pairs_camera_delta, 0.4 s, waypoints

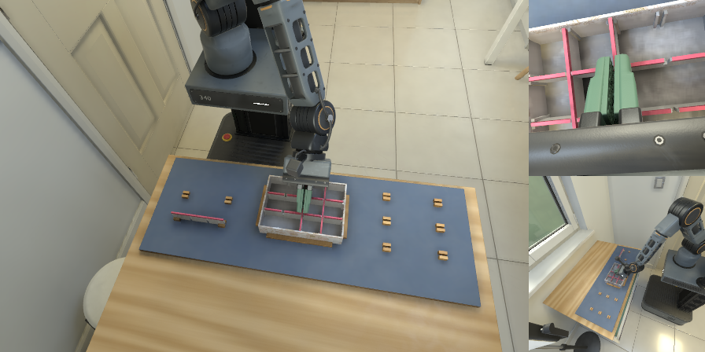R 84 64 698, -8 98 17, -98 -11 17, 2. Base. Camera 684, -9 -53 -84

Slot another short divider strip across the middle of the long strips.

position x=+1 y=+2 z=+3 rotation rx=+0.0 ry=+0.0 rz=-0.1 grip=+12 | base forward=+0 left=+0 turn_left=+0.0
